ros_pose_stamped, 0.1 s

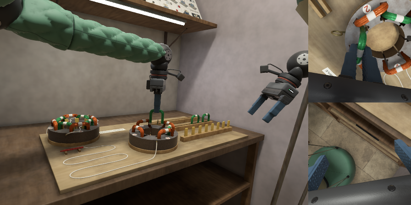R 414 -193 994, 27 47 -84, 86 -51 -1, 110. L 649 82 974, 0 0 -100, -84 55 0, 11. Base. Camera -12 406 1115, 89 -42 -15, -42 -91 6
right_pose: {position: {x: 0.4138, y: -0.1932, z: 0.9943}, orientation: {x: -0.833, y: -0.474, z: -0.246, w: 0.143}}
right_gripper: {position: 0.1100}
left_pose: {position: {x: 0.6487, y: 0.0820, z: 0.9740}, orientation: {x: -0.474, y: 0.880, z: 0.001, w: 0.001}}
left_gripper: {position: 0.0106}
base: {forward: 0.0000, left: 0.0000, turn_left: 0.000}

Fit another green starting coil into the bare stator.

right_pose: {position: {x: 0.4134, y: -0.1931, z: 0.9945}, orientation: {x: -0.833, y: -0.474, z: -0.246, w: 0.143}}
left_pose: {position: {x: 0.6485, y: 0.0827, z: 0.9718}, orientation: {x: -0.475, y: 0.880, z: 0.001, w: 0.001}}
left_gripper: {position: 0.0000}
